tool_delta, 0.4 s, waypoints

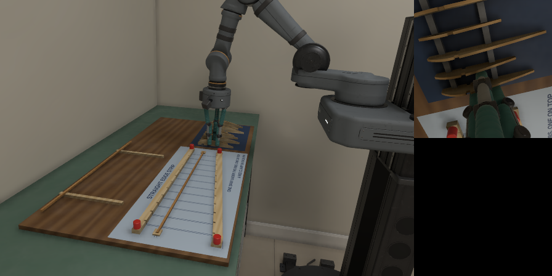R 42 390 1054, -1 100 0, 95 1 32, 18. Base. Camera 1224, 1 34 94, 100 -4 0

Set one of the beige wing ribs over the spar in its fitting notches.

R499500500500500500487
